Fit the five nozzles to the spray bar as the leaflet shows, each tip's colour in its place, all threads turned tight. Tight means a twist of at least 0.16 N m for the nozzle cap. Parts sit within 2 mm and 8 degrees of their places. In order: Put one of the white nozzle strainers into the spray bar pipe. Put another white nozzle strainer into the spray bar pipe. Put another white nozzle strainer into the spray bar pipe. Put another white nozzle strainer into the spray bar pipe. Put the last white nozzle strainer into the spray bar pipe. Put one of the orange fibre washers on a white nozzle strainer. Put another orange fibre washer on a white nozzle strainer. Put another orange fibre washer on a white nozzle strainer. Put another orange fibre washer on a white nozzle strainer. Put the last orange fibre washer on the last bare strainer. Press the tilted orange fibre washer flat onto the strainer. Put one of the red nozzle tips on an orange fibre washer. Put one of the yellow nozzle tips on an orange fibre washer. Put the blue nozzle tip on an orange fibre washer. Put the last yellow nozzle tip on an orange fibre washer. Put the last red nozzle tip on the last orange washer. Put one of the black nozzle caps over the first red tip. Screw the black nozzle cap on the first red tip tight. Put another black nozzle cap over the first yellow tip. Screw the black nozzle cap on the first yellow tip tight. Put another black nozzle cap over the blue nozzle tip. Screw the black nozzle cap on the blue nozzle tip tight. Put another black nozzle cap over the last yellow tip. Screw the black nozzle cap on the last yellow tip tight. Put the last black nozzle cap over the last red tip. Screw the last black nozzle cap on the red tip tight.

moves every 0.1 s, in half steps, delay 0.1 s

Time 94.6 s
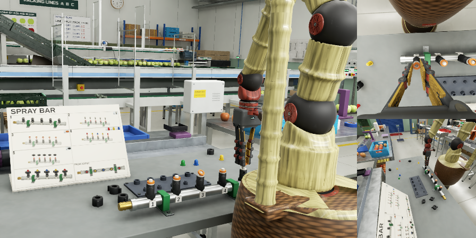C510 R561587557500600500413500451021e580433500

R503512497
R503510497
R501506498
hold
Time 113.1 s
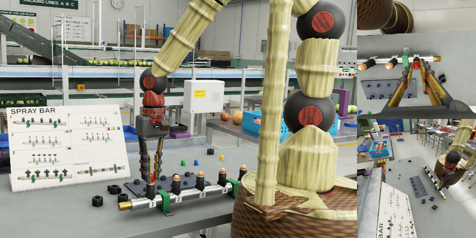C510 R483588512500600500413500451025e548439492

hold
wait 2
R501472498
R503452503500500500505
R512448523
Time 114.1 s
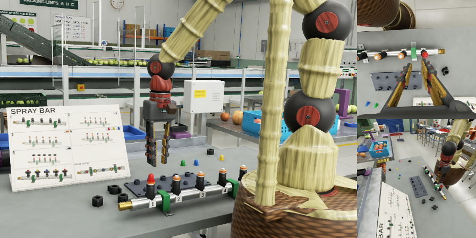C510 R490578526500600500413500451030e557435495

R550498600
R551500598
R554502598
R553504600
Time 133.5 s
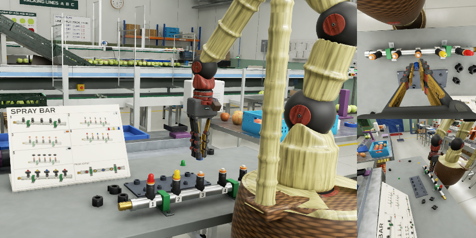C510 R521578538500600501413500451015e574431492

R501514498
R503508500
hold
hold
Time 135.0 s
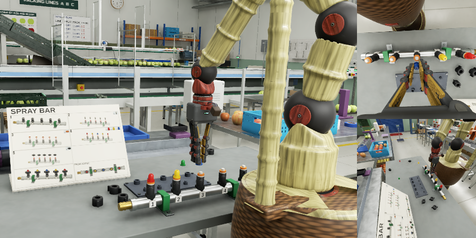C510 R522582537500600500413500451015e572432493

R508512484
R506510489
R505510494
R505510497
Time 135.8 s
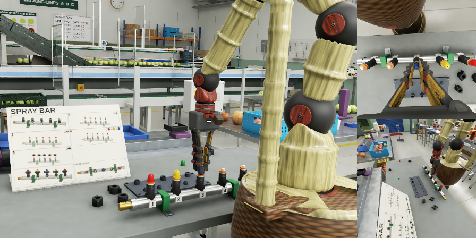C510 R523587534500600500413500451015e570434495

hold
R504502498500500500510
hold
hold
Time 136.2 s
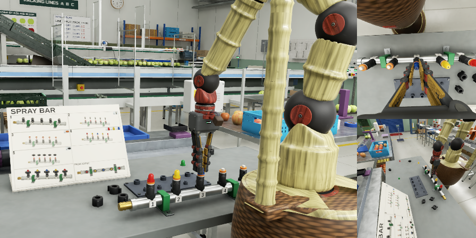C510 R523588534500600500413500451016e570434495

hold
hold
hold
hold
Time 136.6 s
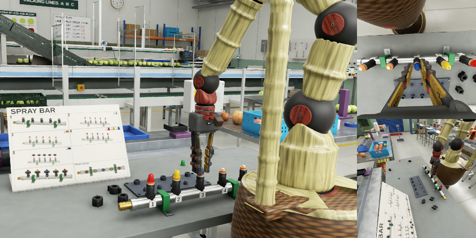C510 R523588534500600500413500451025e569434495

hold
R503474500
R506452502500500500505
R521444512
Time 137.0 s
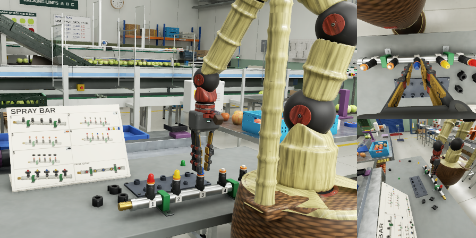C510 R523584534500600500413500451025e573432492

R544454525
R568470543
R587484555500500500500
R593494560
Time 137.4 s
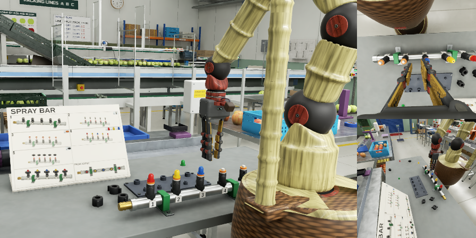C510 R536577542499600500413499451030e580430489

R596500560
R597506558
R595510557
R594512559
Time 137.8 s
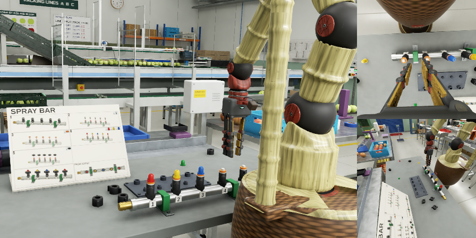C510 R555578555498600499413498451030e582431492

R596512560
R596514560
R596516560
R595520557
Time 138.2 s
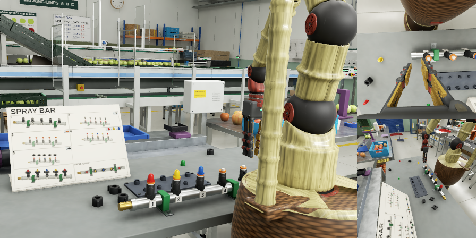C510 R575582567498600499413498451030e584432502

R594522556
R593524557
R591528556
R590534555
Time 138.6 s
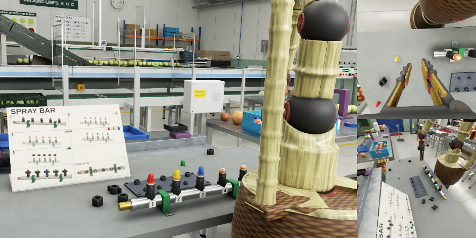C510 R594587580498600499413498451030e590437515

R586538552
R570544541
R547548528
R523544513
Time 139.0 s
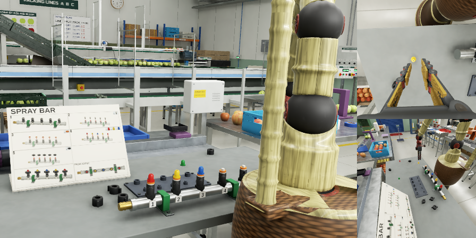C510 R609597589499600499413499451030e597444528

R506534502
R500522497
R500512497
R500504497
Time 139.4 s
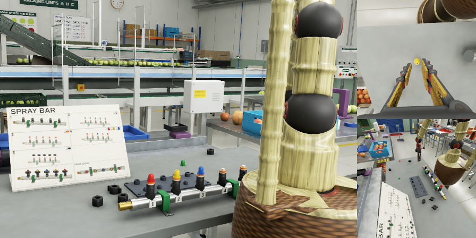C510 R610602590500600500413500451030e598447533

hold
hold
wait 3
R497496497
R495496496
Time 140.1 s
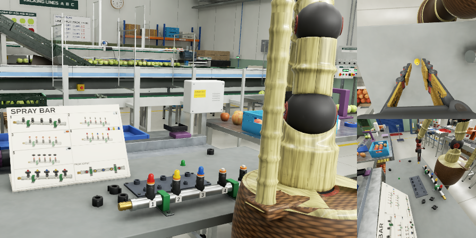C510 R610603590500600500413500451030e598447533

hold
hold
hold
R498510499
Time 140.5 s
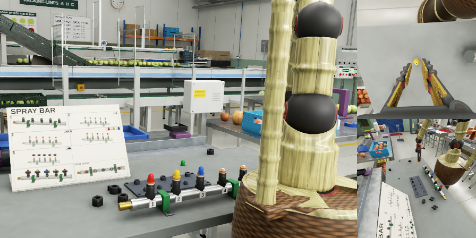C510 R609603589500600500413500451030e598447533

R497526497
R497538497
R498540496500500500470
R500528497
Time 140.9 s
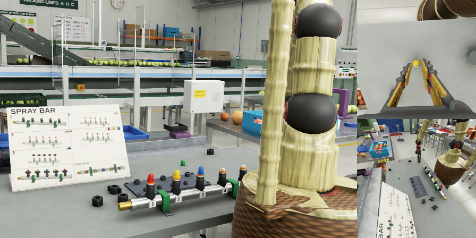C510 R609610590500600500413500451030e599451538

R500512497
R500500497
hold
hold
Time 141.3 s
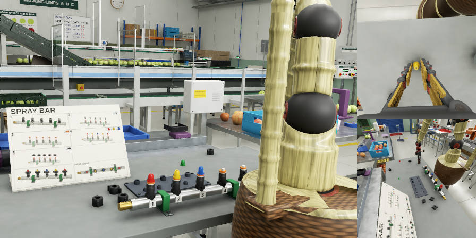C510 R609612589500600500413500451018e599452539

hold
hold
hold
R500486497
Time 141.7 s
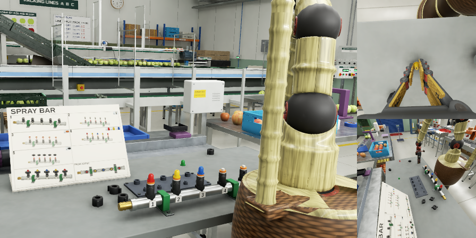C510 R609612590500600500413500451015e599452539

R497472497
R491454492
R479442485
R457432473
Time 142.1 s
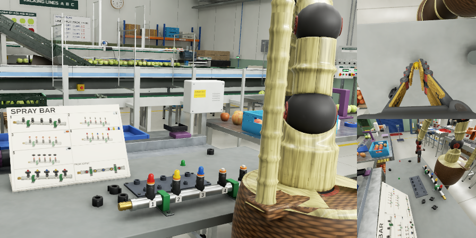C510 R607604588500600500413500451015e597447533

R439430464
R426436455
R421442451
R418448449
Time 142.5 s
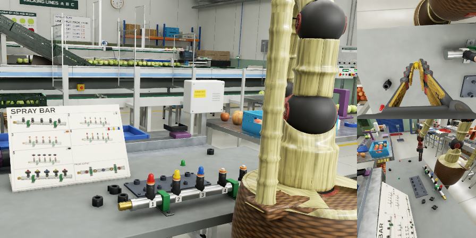C510 R592591580501600501413501451015e589438517

R418452449
R415456449
R414458448
R412462446
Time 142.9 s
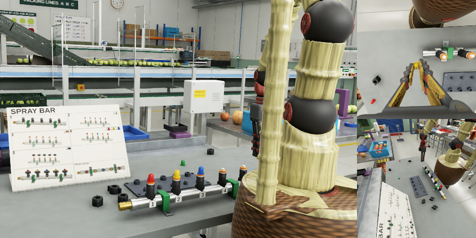C510 R574582569501600501413501451015e584433502

R412464446
R412468446
R412472446
R412480444
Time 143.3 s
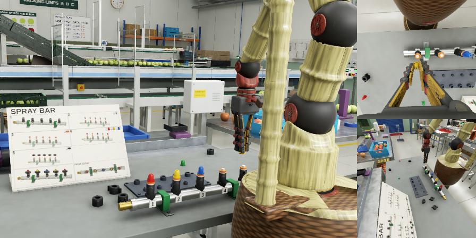C510 R556575558501600501413502451015e582430492

R414488448
R433508459
R456524472
R480530486
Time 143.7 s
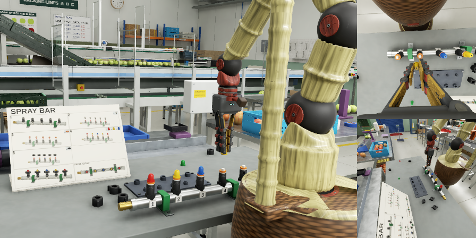C510 R541576549501600500413501451015e580430491

R495524496
R503516500
R503508500
hold
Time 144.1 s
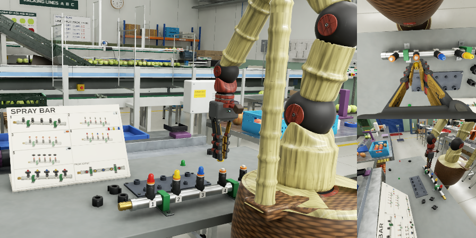C510 R540581549500600500413500451015e578431494

hold
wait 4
R504498498
R506498499
hold
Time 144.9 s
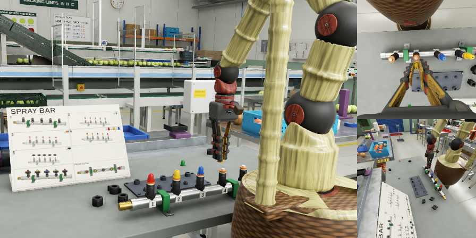C510 R540581549500600500413500451015e578431494

R504498501
hold
hold
R506502492
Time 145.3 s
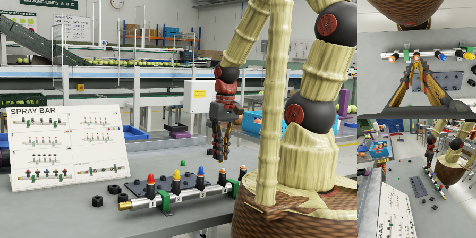C510 R540581549500600500413500451015e578431494

R510508485
R512510482
R511512483
R509510489
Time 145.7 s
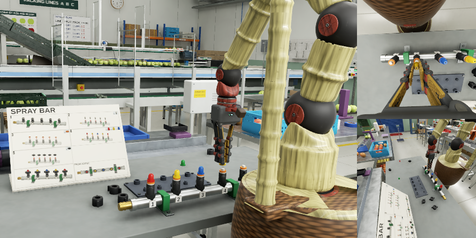C510 R542584546500600500413500451015e578432494

R504510495
R504510498
R503510500
R503510500
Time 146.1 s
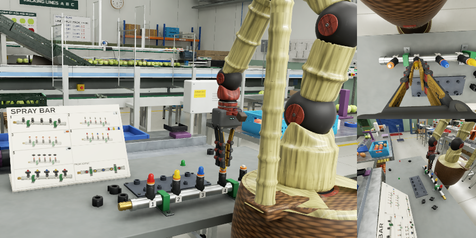C510 R542586545500600500413500451015e577433495

R504510498
hold
hold
R503502497500500500510
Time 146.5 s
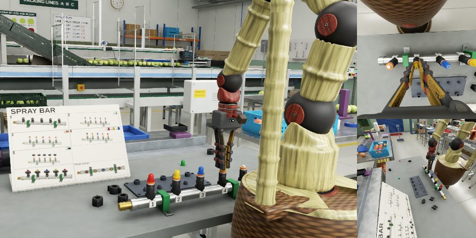C510 R542587545500600500413500451015e576433496

hold
hold
hold
hold
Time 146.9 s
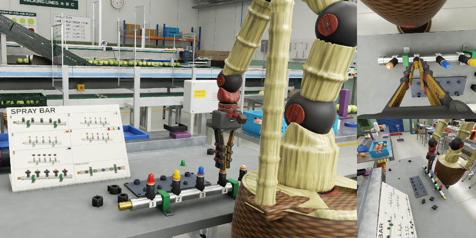C510 R542588545500600500413500451018e576433496

hold
R503496500
hold
hold
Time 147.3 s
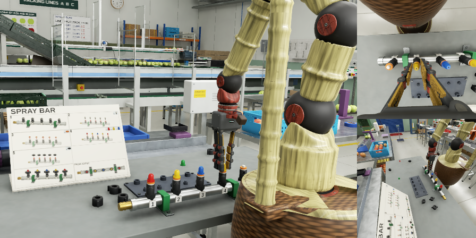C510 R542588545500600500413500451025e576433496

R503476500
R505454504500500500505
R515448523
R527458543
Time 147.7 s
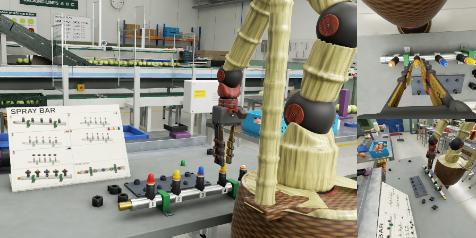C510 R543581547500600501413500451025e580431492

R540476571
R549488592
R554496601
R557500601
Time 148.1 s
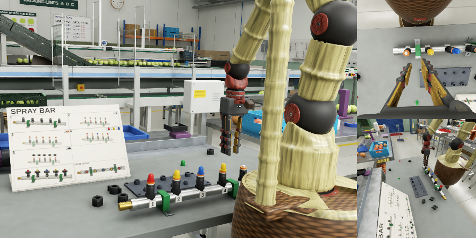C510 R552578565499600499413499451030e579432500

R557504598
R557506598
R557508598
R556510599
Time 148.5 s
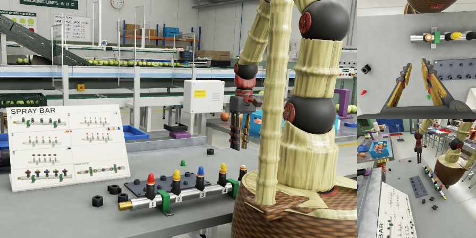C510 R564579586499600499413499451030e580435515

R553510600
R554512598
R555514597
R554514598
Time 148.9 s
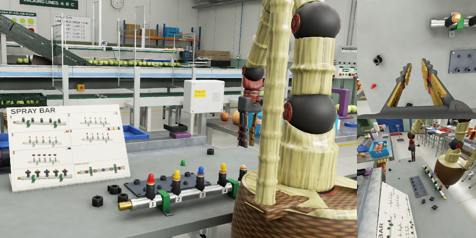C510 R575582607499600499413499451030e583442531

R554512598
R553514597
R553516597
R551516598
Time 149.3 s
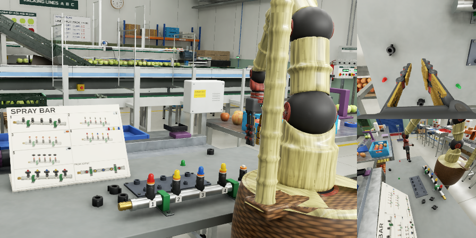C510 R587586628499600499413499451030e587451547

R551518596
R551518596
R551520596
R550520597
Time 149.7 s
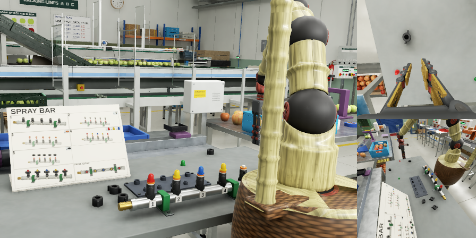C510 R598590649499600499413499451030e593463562

R550522594
R548524590
R539528573
R527528553
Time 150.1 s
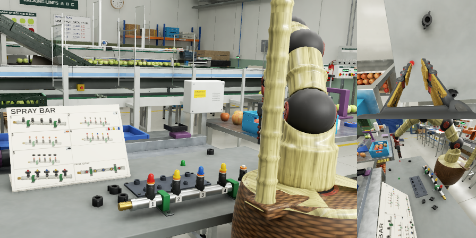C510 R608596668499600499413499451030e598479575

R511528524
R502526507
R498520496
R498512496
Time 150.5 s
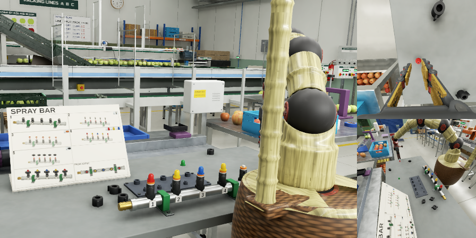C510 R610602672500600500413500451030e599485578

hold
R500500497
hold
hold
hold
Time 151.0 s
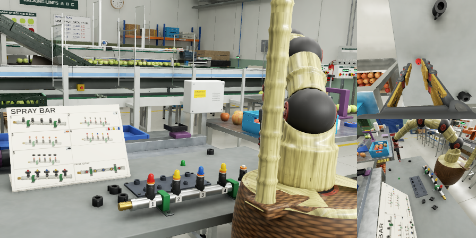C510 R610603672500600500413500451030e599486578

hold
R497496497
R495494496
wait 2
R498496496
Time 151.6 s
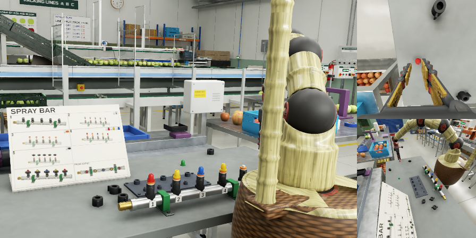C510 R609603671500600500413500451030e599485578

hold
R498498496
R497504495
R495510493
R494512492
R494518495
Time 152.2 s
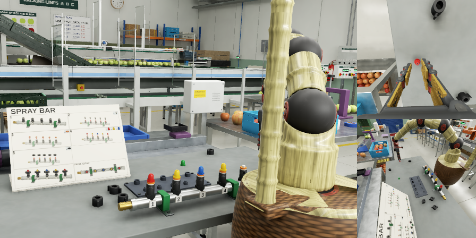C510 R609605671500600500413500451030e598486578

R497530495
R498536496500500500470
R500524497
R500506497
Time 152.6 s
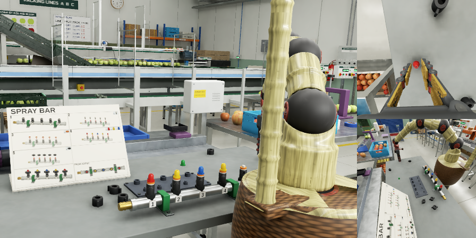C510 R608612671500600500413500451030e598490580

R498498496
hold
hold
hold
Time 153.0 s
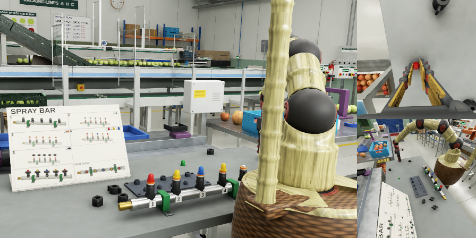C510 R608612671500600500413500451016e598490580

hold
hold
R500484497
R499472494
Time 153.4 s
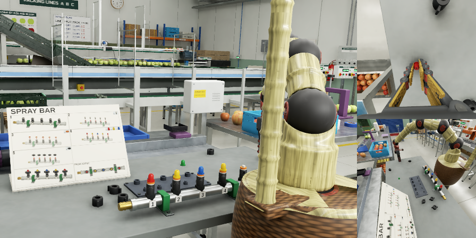C510 R608612671500600500413500451015e598490580

R492462478
R483460458
R471458435
R463458416
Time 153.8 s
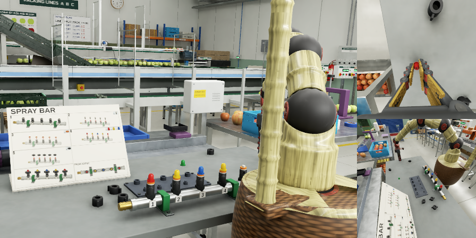C510 R606605665500600501413500451015e596479573

R460460406
R459462405
R459466405
R457468403
